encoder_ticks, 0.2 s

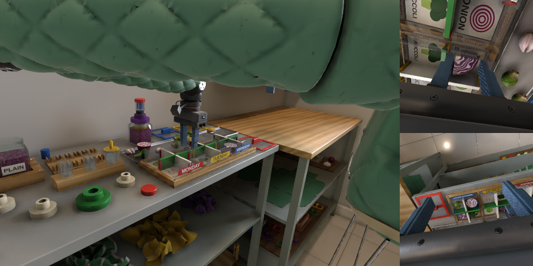R joints 99 38 -78 144 -72 95 -73, 411 -60 1109, 0 0 -100, 0 100 0, 110. L joints 92 38 -102 119 86 -80 -9, 643 73 894, -1 0 -100, 100 1 -1, 40. Torso joints 646. Base. Camera 112 603 1164, 65 -71 -29, -72 -69 6
3169,2477,1161,3683,1224,3126,1222,110,3091,2486,887,3399,3023,1140,1944,40,646,0,0,2048

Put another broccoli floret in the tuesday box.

3169,2477,1161,3683,1224,3126,1222,110,3108,2473,906,3385,3046,1120,1952,40,646,0,0,2048
